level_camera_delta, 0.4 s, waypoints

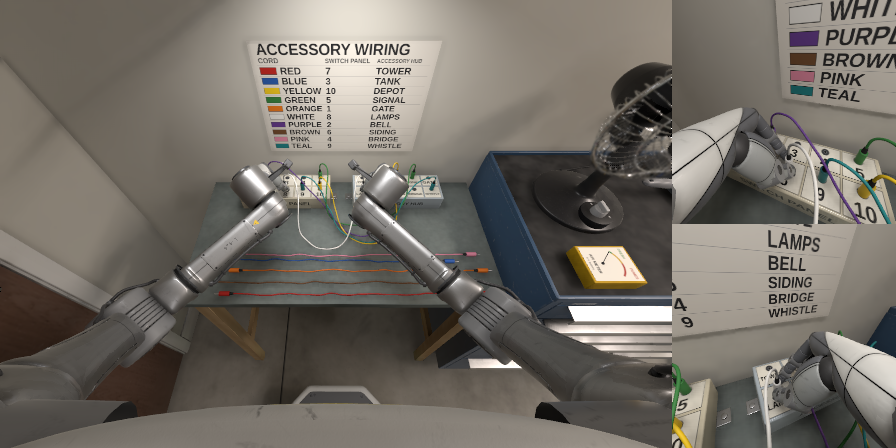R 90 633 590, -39 87 32, 63 -1 78, 0, tips 17 40 134, 21 62 137, 7 47 71, -11 45 64. L -157 632 591, 40 86 31, 62 0 -79, 1, tips 17 -39 135, 17 -64 136, 7 -49 67, -11 -46 60. Base. Head 0 54. Camera 702, 0 81 58, 100 0 0

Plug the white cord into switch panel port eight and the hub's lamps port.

R504486498500500501506t499495500i494505498m500501511r500498511 L496488496500500500503t500503500i500496500m500500500r500501500 B500500500 E501500
